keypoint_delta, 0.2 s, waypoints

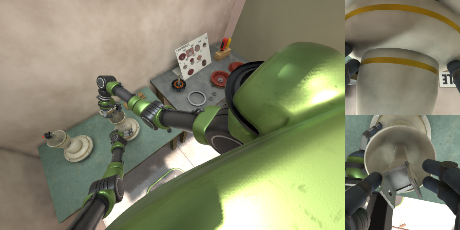R -379 749 431, 2 100 2, 52 -2 85, 47, tips 0 -33 146, 12 31 146, -12 32 147. L -385 973 396, 8 77 64, -100 6 5, 110, tips 0 64 146, 12 -66 146, -12 -60 148. Base. Camera 1064, 0 87 49, 100 0 0

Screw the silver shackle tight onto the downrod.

R500498501522499499472502493t500504499i500498500m500497500 L500503500516499498486501500t500497501i500508502m500500500 B500500500
